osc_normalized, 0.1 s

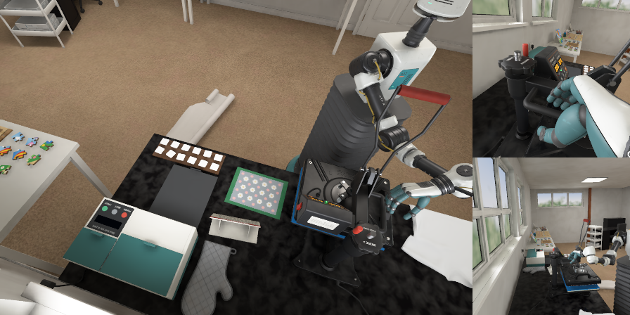R 609 -295 348, 39 -45 -80, -47 -85 25, 45, tips 15 17 124, 21 77 126, 4 77 125, -12 78 121, -27 80 110. Base. Camera 796 -941 1124, -54 15 -83, 21 98 4

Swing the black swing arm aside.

[-0.002, -0.048, -0.030, 0.000, 0.000, 0.000, 0.05, 0.000, 0.000, 0.000, 0.000, 0.000, 0.000, 0.000, 0.000, 0.000, 0.000, 0.000, 0.000, 0.000, 0.000, 0.000, 0.000, 0.000, 0.000]
